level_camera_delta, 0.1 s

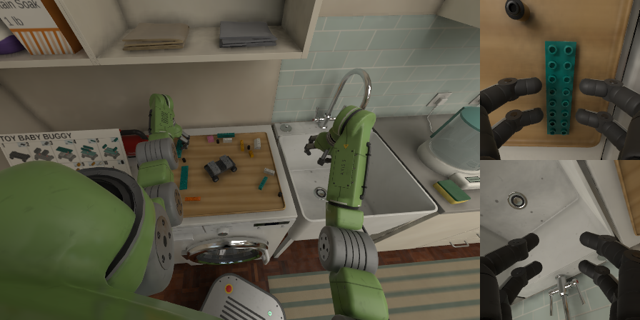R 309 516 462, 8 91 42, -86 -15 49, 44, tips 18 -30 146, 18 30 146, -18 30 146, -18 -30 146. L -318 659 628, 0 100 0, -100 0 -8, 36, tips 19 26 130, 18 -26 131, -18 -25 131, -18 25 131. Base. Camera 682, 0 77 64, 100 0 0

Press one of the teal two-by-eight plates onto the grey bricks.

R500500500500500500501t500500500i500501500m500501500r500499500 L500511500500500500499t500500500i500500500m500500500r500500500 B500500500
